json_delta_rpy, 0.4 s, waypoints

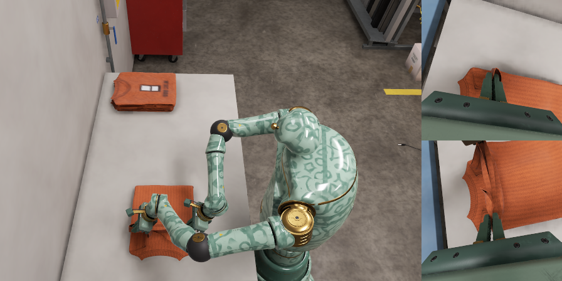R 440 130 100, 51 10 -85, 19 -98 0, 6. L 647 171 95, 50 10 -86, 20 -98 0, 3. Base. Camera 283 940 1563, 7 -66 -75, -99 -16 5

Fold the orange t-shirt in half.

{"right": {"position": {"x": -5.3, "y": 23.5, "z": -35.0}, "rotation": {"roll": -0.2, "pitch": 0.2, "yaw": -0.2}}, "left": {"position": {"x": -4.9, "y": 22.5, "z": -33.5}, "rotation": {"roll": -0.5, "pitch": 0.4, "yaw": -0.1}, "grip": 0.01}, "base": {"forward": 0.0, "left": 0.1, "turn_left": 0.0}}
